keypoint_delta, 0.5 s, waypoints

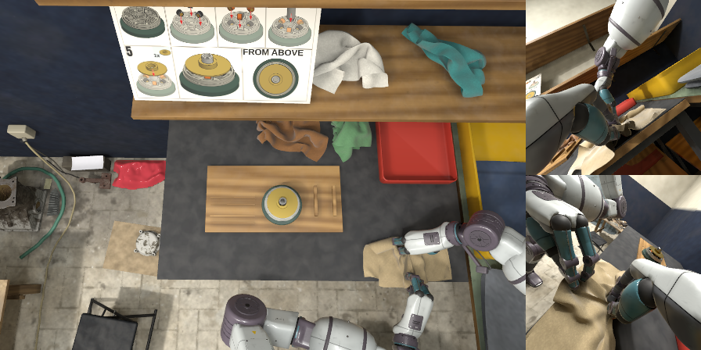R 455 1184 80, 0 100 -1, -100 0 -4, 0, tips 22 52 152, 30 69 155, 6 66 152. L 458 1173 -21, 18 70 69, -18 71 -68, 0, tips 21 -50 154, 32 -64 155, 5 -61 155. Base. Camera 1209, 0 97 26, 100 0 0

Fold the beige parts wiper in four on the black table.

R500497501511501500490501499t499490502i500505500m500507502 L502494507500503496502496502t501502499i498495500m501493500 B500500500
